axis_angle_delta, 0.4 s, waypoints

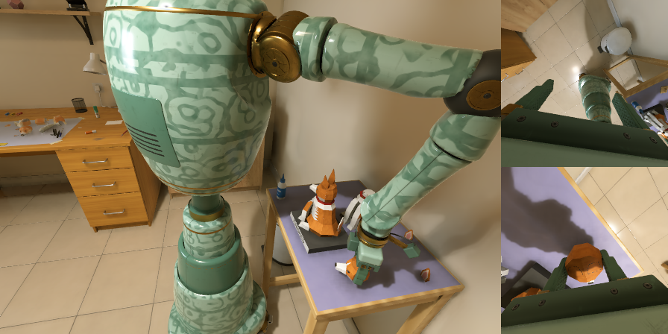R 62 -502 46, 0 -1 -100, -96 -28 0, 58. L 454 241 365, 0 0 -100, 0 -100 0, 110. Base. Camera -434 -483 606, 70 48 -53, 58 -81 3

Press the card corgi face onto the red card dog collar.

right position: 6.2 1.1 8.9; rotation: 0.02 0.02 1.00 15.2; gripper: 5.5
left position: 0.0 0.0 0.0
base: 0.0 0.0 0.0
